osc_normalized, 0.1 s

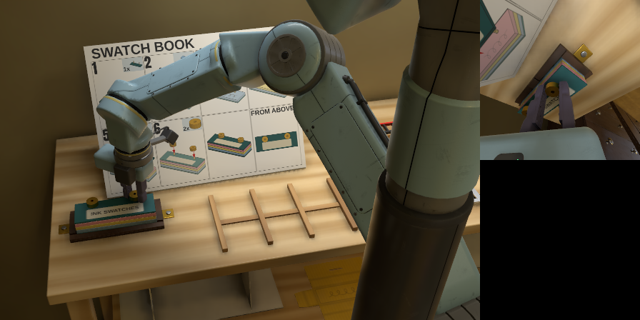R 552 348 54, 0 0 -100, -61 -79 0, 21. Base. Camera -272 338 763, 77 -17 -62, -22 -98 0

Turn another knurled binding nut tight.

[-0.007, 0.011, 0.000, 0.001, 0.001, -0.312, 0.63, 0.000, 0.000, 0.000]
